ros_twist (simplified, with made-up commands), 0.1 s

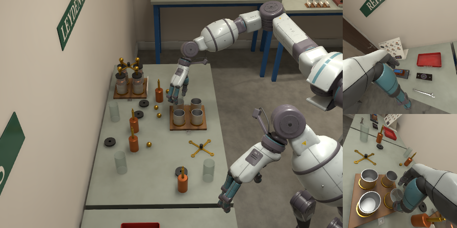R 400 -780 111, 1 0 -100, 96 27 1, 59, tips 21 18 153, 30 97 155, 5 98 155. L 777 -31 401, 0 0 -100, -100 0 0, 119, tips 22 14 152, 30 -130 154, 6 -130 154. Base. Camera 1322 352 1243, -46 -60 -65, -79 62 -1

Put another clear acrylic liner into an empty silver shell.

right_twist: {linear: {x: 0.024, y: 0.009, z: 0.120}, angular: {x: 0.00, y: 0.00, z: 0.00}}
right_gripper: {position: 0.061}
right_thumb: {thumb_x: 0.000, thumb_y: 0.000, thumb_z: 0.000}
right_index: {index_x: 0.000, index_y: 0.000, index_z: 0.000}
right_middle: {middle_x: 0.000, middle_y: 0.000, middle_z: 0.000}
left_twist: {linear: {x: 0.000, y: 0.000, z: 0.000}, angular: {x: 0.00, y: 0.00, z: 0.00}}
left_gripper: {position: 0.119}
left_thumb: {thumb_x: 0.000, thumb_y: 0.000, thumb_z: 0.000}
left_index: {index_x: 0.000, index_y: 0.000, index_z: 0.000}
left_middle: {middle_x: 0.000, middle_y: 0.000, middle_z: 0.000}
cmd_vel: {linear: {x: 0.000, y: 0.000}, angular: {z: 0.00}}
